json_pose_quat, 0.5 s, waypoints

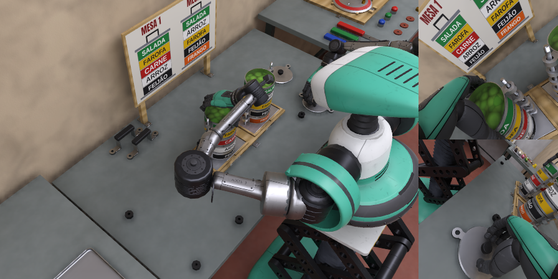R 341 -419 23, 0 0 -100, 1 100 0, 42, tips 15 16 125, 21 73 125, 4 73 125, -13 74 122, -27 78 110. L 485 22 193, 10 2 -99, -99 2 -10, 96, tips 15 10 123, 21 -112 120, 4 -110 124, -13 -107 121, -28 -107 100. Base. Camera -93 790 1201, 41 -50 -76, -77 -64 0
{"right": {"position": [0.341, -0.419, 0.023], "rotation": [0.000, 0.004, 1.000, 0.001], "gripper": 0.042, "thumb": [0.015, 0.016, 0.125], "index": [0.021, 0.073, 0.125], "middle": [0.004, 0.073, 0.125], "ring": [-0.013, 0.074, 0.122], "little": [-0.027, 0.078, 0.110]}, "left": {"position": [0.485, 0.022, 0.193], "rotation": [0.044, -0.701, 0.712, -0.028], "gripper": 0.096, "thumb": [0.015, 0.010, 0.123], "index": [0.021, -0.112, 0.120], "middle": [0.004, -0.110, 0.124], "ring": [-0.013, -0.107, 0.121], "little": [-0.028, -0.107, 0.100]}, "base": [0.000, 0.000, 0.000]}

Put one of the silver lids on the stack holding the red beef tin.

{"right": {"position": [0.341, -0.419, 0.022], "rotation": [0.000, 0.004, 1.000, 0.002], "gripper": 0.024, "thumb": [0.015, 0.026, 0.125], "index": [0.021, 0.064, 0.125], "middle": [0.004, 0.063, 0.125], "ring": [-0.013, 0.064, 0.122], "little": [-0.027, 0.071, 0.110]}, "left": {"position": [0.484, 0.022, 0.190], "rotation": [0.045, -0.700, 0.712, -0.027], "gripper": 0.090, "thumb": [0.012, 0.000, 0.125], "index": [0.021, -0.106, 0.122], "middle": [0.004, -0.102, 0.125], "ring": [-0.012, -0.101, 0.123]}}
